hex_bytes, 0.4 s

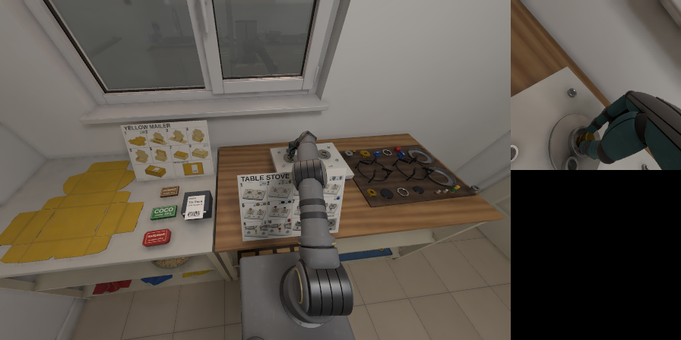R 201 664 699, 0 100 0, -14 0 99, 4, tips 12 27 105, 15 48 105, 5 38 58. Base. Head -6 49. Camera 753, 0 75 66, 100 0 0

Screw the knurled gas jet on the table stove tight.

800800800800800800DEF7D77298327E28D9838800800800800800800800800
